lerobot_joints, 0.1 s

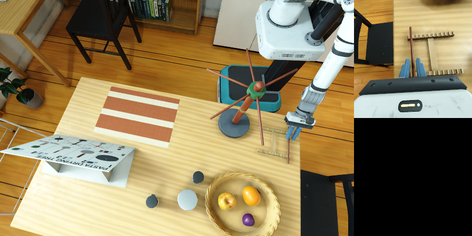R joints -95 53 108 29 -19 -16, 38 632 787, 10 59 -80, 99 -16 0, 17. Torso joints 518. Base. Camera 552 942 1719, 4 -38 -93, -100 -6 -2
{"j1.pos": -95.1, "j2.pos": 52.6, "j3.pos": 107.7, "j4.pos": 28.9, "j5.pos": -18.5, "j6.pos": -16.2, "grip.pos": 15, "t1.pos": 518.4, "forward.pos": 0.0, "left.pos": 0.0, "turn_left.pos": 0.0}

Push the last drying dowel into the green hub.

{"j1.pos": -94.9, "j2.pos": 54.7, "j3.pos": 105.4, "j4.pos": 28.6, "j5.pos": -18.4, "j6.pos": -16.0, "grip.pos": 15, "t1.pos": 518.4, "forward.pos": 0.0, "left.pos": 0.0, "turn_left.pos": 0.0}
